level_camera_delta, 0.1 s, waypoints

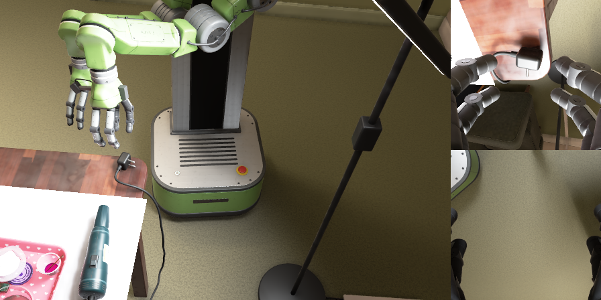R -310 988 946, 6 98 -18, -49 -13 -86, 126, tips 18 -74 147, 18 74 147, -18 74 147, -18 -74 147. L -206 876 758, 10 95 -29, 27 26 93, 55, tips 18 36 147, 18 -35 147, -18 -36 147, -18 35 147. Camera 1712, 6 77 64, 100 -7 0

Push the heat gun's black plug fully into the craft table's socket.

R500501500500500500500 L498525497500500500499t500500500i500500500m500500500r500500500
